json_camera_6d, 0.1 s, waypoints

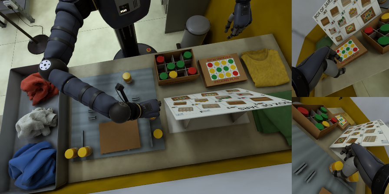R 24 55 642, 9 26 96, 94 -33 0, 43, tips 15 7 124, 15 86 125, 6 43 74, -10 40 66, -21 39 60. L 415 -321 672, 6 27 96, -16 -95 28, 13, tips 15 -27 124, 15 -66 125, 7 -44 74, -10 -40 66, -22 -39 59. Base. Camera 733, -6 -28 -96
{"right": {"position": [0.024, 0.055, 0.642], "rotation": [-0.318, -0.907, 0.275, 0.944, -0.331, -0.002], "gripper": 0.043, "thumb": [0.015, 0.007, 0.124], "index": [0.015, 0.086, 0.125], "middle": [0.006, 0.043, 0.074], "ring": [-0.010, 0.040, 0.066], "little": [-0.021, 0.039, 0.060]}, "left": {"position": [0.415, -0.321, 0.672], "rotation": [-0.986, 0.166, 0.012, -0.156, -0.947, 0.280], "gripper": 0.013, "thumb": [0.015, -0.027, 0.124], "index": [0.015, -0.066, 0.125], "middle": [0.007, -0.044, 0.074], "ring": [-0.010, -0.040, 0.066], "little": [-0.022, -0.039, 0.059]}, "base": [0.000, 0.000, 0.000]}

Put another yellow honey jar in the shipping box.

{"right": {"position": [0.029, 0.076, 0.639], "rotation": [-0.383, -0.881, 0.277, 0.920, -0.392, 0.025], "gripper": 0.043, "thumb": [0.015, 0.007, 0.124], "index": [0.015, 0.086, 0.125], "middle": [0.006, 0.043, 0.074], "ring": [-0.010, 0.040, 0.065], "little": [-0.021, 0.039, 0.059]}, "left": {"position": [0.415, -0.321, 0.673], "rotation": [-0.986, 0.165, 0.005, -0.157, -0.947, 0.280], "gripper": 0.013, "thumb": [0.015, -0.027, 0.124], "index": [0.015, -0.066, 0.125], "middle": [0.007, -0.044, 0.074], "ring": [-0.010, -0.041, 0.065], "little": [-0.022, -0.039, 0.059]}, "base": [0.000, 0.000, 0.000]}
